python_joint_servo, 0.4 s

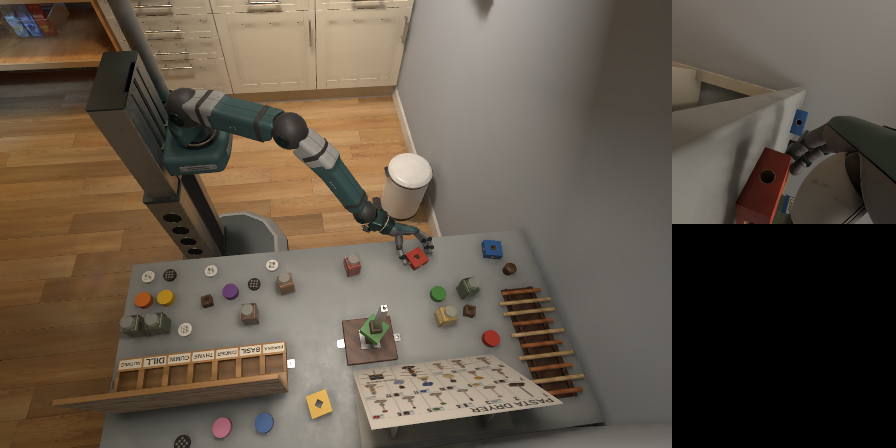R joints 29 77 67 -32 -68, 737 -405 26, 31 -81 -50, 94 32 5, 74, tips 15 2 125, 21 91 126, 4 91 126. Torso joints 696. Base. Camera 364 -888 1115, 9 50 -86, 99 -13 3
arm.servo_j([0.507, 1.340, 1.161, -0.554, -1.191])
arm.gripper.move(0.074)
arm.move_thumb(0.015, 0.002, 0.125)
arm.move_index(0.021, 0.091, 0.126)
arm.move_middle(0.004, 0.091, 0.126)
torso.move(0.696)
base.move(0.000, 0.000, 0.000)

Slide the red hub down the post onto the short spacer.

arm.servo_j([0.507, 1.356, 1.150, -0.559, -1.190])
arm.gripper.move(0.069)
arm.move_thumb(0.015, 0.006, 0.125)
arm.move_index(0.021, 0.087, 0.126)
arm.move_middle(0.004, 0.086, 0.126)
